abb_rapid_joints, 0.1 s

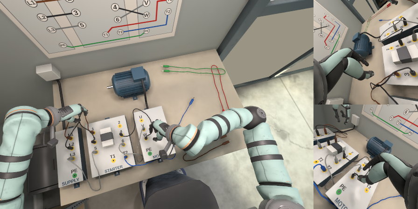R joints 79 37 -53 124 91 -106 126, 408 42 172, -17 34 -92, 98 19 -11, 10, tips 13 23 104, 13 55 105, 5 36 62. L joints 61 72 -34 88 128 -88 -6, 550 298 178, 0 0 -100, -53 85 0, 10, tips 13 -23 104, 13 -55 106, 6 -37 62. Torso joints 232. Base. Camera 331 86 781, 30 -14 -94, -27 -96 6
T_ROB_R: MoveAbsJ [79.3,36.9,-53.3,123.7,90.5,-105.7,126.3], vmax, fine, tool0;
T_ROB_R: g_MoveTo 9.9;
T_ROB_R: Set_thumb [13.0,23.3,104.5];
T_ROB_R: Set_index [12.6,55.5,105.1];
T_ROB_R: Set_middle [5.1,36.2,62.0];
T_ROB_L: MoveAbsJ [61.1,71.6,-33.7,88.0,128.2,-87.9,-5.7], vmax, fine, tool0;
T_ROB_L: g_MoveTo 10.3;
T_ROB_L: Set_thumb [12.8,-22.9,104.4];
T_ROB_L: Set_index [12.7,-55.1,105.5];
T_ROB_L: Set_middle [5.6,-36.6,62.2];
Set_torso [231.6];
Set_base [0.0,0.0,0.0];

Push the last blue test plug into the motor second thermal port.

T_ROB_R: MoveAbsJ [81.4,42.1,-53.4,121.8,96.6,-108.4,114.2], vmax, fine, tool0;
T_ROB_R: g_MoveTo 10.1;
T_ROB_R: Set_thumb [12.9,23.4,104.5];
T_ROB_R: Set_index [12.5,55.1,105.1];
T_ROB_R: Set_middle [5.1,36.2,62.5];
T_ROB_L: MoveAbsJ [61.0,71.5,-33.7,87.9,128.2,-87.9,-5.8], vmax, fine, tool0;
T_ROB_L: g_MoveTo 10.2;
T_ROB_L: Set_thumb [12.7,-23.0,104.4];
T_ROB_L: Set_index [12.6,-54.9,105.5];
T_ROB_L: Set_middle [5.5,-36.6,62.4];
